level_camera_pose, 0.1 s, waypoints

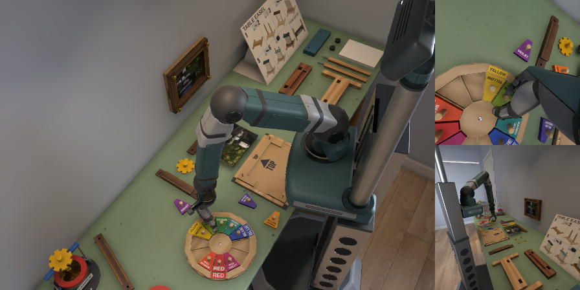R -71 1392 679, 36 80 -49, -47 60 64, 21, tips 19 16 125, 18 59 108, 6 44 74. Base. Camera 1424, -3 80 60, 100 3 0
R482848420536580451453560564021t500500500i500500500m500500500 B500500500

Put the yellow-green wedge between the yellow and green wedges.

R482846420536580451453560564021t500499500i500501501
